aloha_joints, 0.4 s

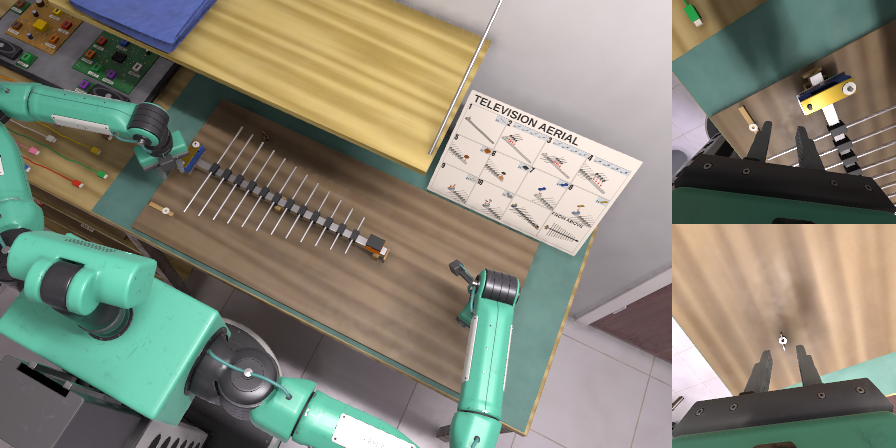R joints 81 90 -83 102 -90 88 -65, 455 -593 77, -1 0 -100, 98 -22 -1, 34. L joints 92 54 -89 129 -88 91 -51, 441 207 112, 1 0 -100, 80 -60 1, 34. Torso joints 563. Base. Camera 8 -413 1343, 37 15 -92, 45 -89 4
[1.605, 0.942, -1.546, 2.255, -1.537, 1.590, -0.898, 0.31, 1.406, 1.574, -1.444, 1.786, -1.577, 1.543, -1.139, 0.31, 0.563, 0.000, 0.000, 0.000]

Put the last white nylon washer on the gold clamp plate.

[1.603, 0.964, -1.536, 2.352, -1.528, 1.595, -0.532, 0.31, 1.406, 1.573, -1.444, 1.786, -1.578, 1.543, -1.138, 0.31, 0.563, 0.000, 0.000, 0.000]
